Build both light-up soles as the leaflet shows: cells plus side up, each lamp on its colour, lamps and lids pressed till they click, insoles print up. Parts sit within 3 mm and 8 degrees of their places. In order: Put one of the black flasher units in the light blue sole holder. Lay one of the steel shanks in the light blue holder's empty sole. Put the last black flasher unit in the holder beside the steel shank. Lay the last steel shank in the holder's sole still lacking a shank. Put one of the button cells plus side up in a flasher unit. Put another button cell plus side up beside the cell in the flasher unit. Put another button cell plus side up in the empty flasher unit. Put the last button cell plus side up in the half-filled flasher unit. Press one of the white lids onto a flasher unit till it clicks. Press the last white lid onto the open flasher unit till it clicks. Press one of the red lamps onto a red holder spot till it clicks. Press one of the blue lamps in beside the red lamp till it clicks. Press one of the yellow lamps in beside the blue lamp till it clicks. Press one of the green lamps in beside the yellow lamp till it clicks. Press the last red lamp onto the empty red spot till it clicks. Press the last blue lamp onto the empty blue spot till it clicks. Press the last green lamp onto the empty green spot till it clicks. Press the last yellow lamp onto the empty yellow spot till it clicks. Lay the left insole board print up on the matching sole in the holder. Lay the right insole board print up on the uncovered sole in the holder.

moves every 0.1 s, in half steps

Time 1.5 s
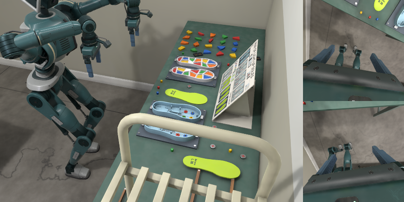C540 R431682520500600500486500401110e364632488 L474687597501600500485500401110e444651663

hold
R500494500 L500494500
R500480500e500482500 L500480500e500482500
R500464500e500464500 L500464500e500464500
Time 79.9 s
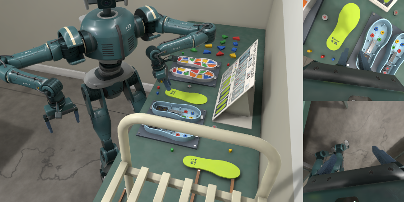C540 R401723472500600500415500448110e333666505 L519726542537593496493499400030e567667575

B471534500
B474531500
B477528500
B479525500
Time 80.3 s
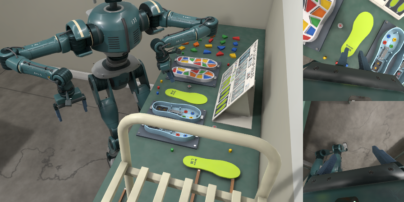C540 R406723489500600500415500448110e339666522 L525726559537593496493499400030e573667592

B482521500
B486516500
B491511500
B495506500
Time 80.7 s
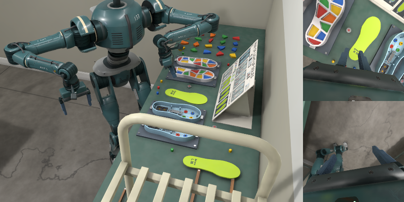C540 R409723498500600500415500448110e342666531 L528726568537593496493498400030e576667601

hold
hold
hold
hold
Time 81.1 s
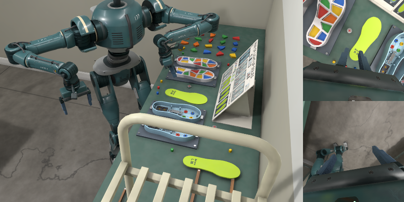C540 R409723498500600500415500448110e342666532 L528726569537593496493499400030e576667602

hold
L511506504501492504505
L523512506501484509500
L529514508500478511500
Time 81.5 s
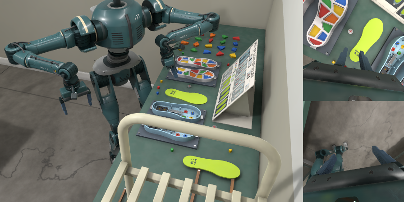C540 R409723498500600500415500448110e342666532 L530727569534594498499499400035e577667606

L528516510500476513500
L528516510498474512500
L529516508498474512500
L528514506498474512500
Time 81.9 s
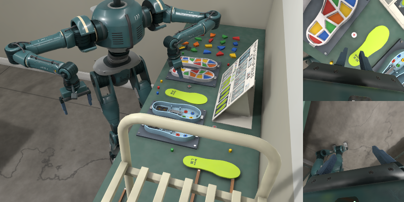C540 R410723498500600500415500448110e342666532 L536730571525597503517498402035e581669617

L527516508498476512500
L527516508496476511500
L527516508496476511500
L528516506496474511500
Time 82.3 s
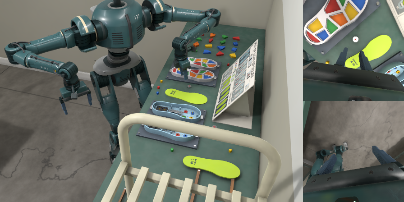C540 R410723498500600500415500448110e342666532 L542733573516599504535498406035e582671627

L528518506496474511500
L526520505496474511500
L521524506494476511500
L518526502492476510500
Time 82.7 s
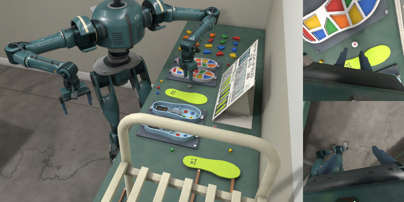C540 R410723498500600500415500448110e342666532 L547738574507600503552499414035e582672636

L516530504493476508500
L508528501495478509500
L503524499495482507500
L501512498497490503500
